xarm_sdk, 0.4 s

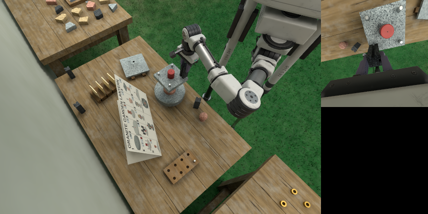R 363 -346 274, 0 -1 -100, -48 -87 1, 32. Base. Camera 1000 -212 1042, -42 -18 -89, -40 92 0
arm.set_servo_cartesian([362.7, -346.0, 274.0, 179.7, -0.2, -29.0])
arm.set_gripper_position(246)
base.move(0.0, 0.0, 0.0)

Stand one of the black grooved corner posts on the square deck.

arm.set_servo_cartesian([363.0, -346.0, 264.5, 179.4, -0.4, -29.0])
arm.set_gripper_position(0)
base.move(-0.1, -0.2, 0.0)
